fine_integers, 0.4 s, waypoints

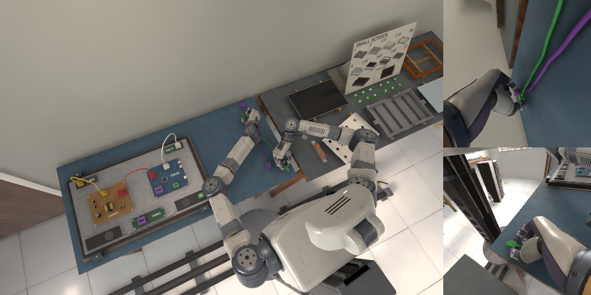R 314 -209 17, -66 -7 -75, -11 99 0, 9, tips 15 30 124, 16 64 125, 6 43 74, -10 41 66, -22 39 59. L 660 -173 16, 74 15 -66, -20 98 0, 9, tips 15 -30 125, 15 -64 126, 6 -43 74, -10 -40 66, -21 -39 60. Base. Camera 198 294 1166, 29 -21 -93, -49 -87 4
31367,-20886,1664,1299,-24176,548,863,1531,2987,12351,1551,6379,12479,623,4320,7359,-1005,4060,6554,-2157,3890,5895,65954,-17350,1643,-2282,22798,1012,903,1511,-2959,12452,1544,-6391,12570,561,-4331,7436,-989,-4027,6649,-2079,-3943,5956,0,0,0

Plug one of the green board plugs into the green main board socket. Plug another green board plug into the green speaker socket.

31342,-20869,1313,1294,-24177,544,194,1492,3396,12402,1650,5747,12546,609,4334,7408,-1009,4060,6561,-2114,3894,5940,65964,-17343,1366,-2273,22802,1008,13,1551,-3670,12321,1593,-5618,12438,662,-4331,7435,-991,-4028,6552,-2127,-3967,5914,0,24,0
